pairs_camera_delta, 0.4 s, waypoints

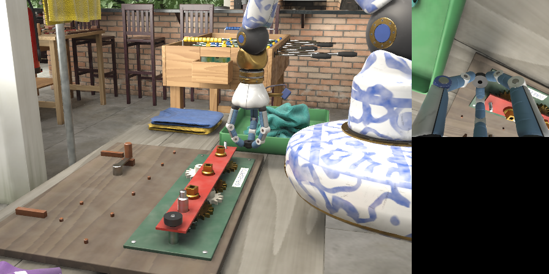R 108 10 1090, 0 95 31, -32 29 -90, 23, tips 0 -19 146, 17 10 146, -18 10 146. Base. Camera 397, 0 -95 -30

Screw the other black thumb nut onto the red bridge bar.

position x=-26 y=-33 z=-27 rotation rx=-0.2 ry=-30.1 rz=-9.7 grip=-15 thumb thumb_x=+0 thumb_y=+13 thumb_z=-6 index index_x=-16 index_y=-10 index_z=-9 middle middle_x=+16 middle_y=-9 middle_z=-9
